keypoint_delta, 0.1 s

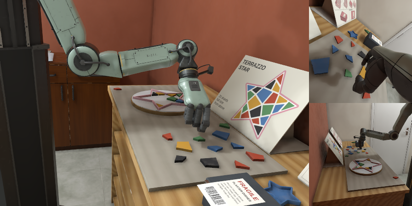R 160 344 745, -1 100 1, 21 1 -98, 25, tips 22 26 129, 22 87 130, 8 52 89, -13 48 80. Base. Camera 409, 2 34 94, 100 -7 0

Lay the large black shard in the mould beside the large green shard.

R507508439503500503500499493t500500500i500500500m500500499r500500500 B500500500
